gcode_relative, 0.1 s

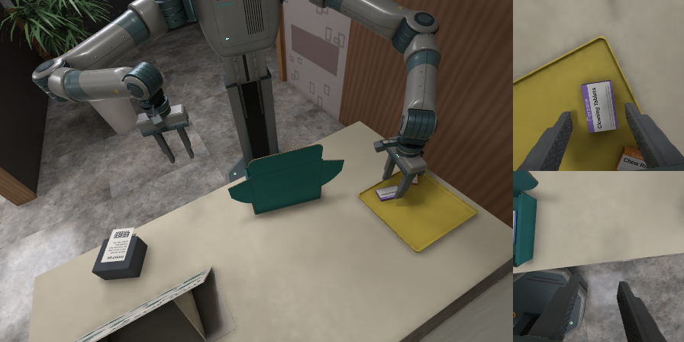R 511 -301 248, 0 0 -100, 1 -100 0, 50. L 685 348 57, 0 0 -100, -100 4 0, 70. Base. Camera 1138 -107 790, -67 3 -74, 20 97 -14

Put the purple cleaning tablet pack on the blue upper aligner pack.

T2 G91 G1 X-1.1 Y-0.6 Z-11.0 A0.0 B0.0 C0.0 S59.6
